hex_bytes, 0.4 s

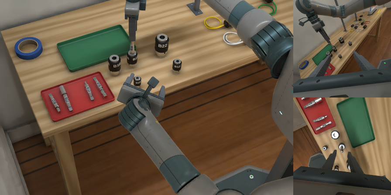R -19 1062 1170, 0 100 1, 8 -1 100, 46. L 32 1005 865, 14 50 86, 93 23 -28, 95. Camera 1242, 2 78 63, 100 -3 0

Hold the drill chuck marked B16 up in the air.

800800800800800800A4084670EAE49DAAA2625500
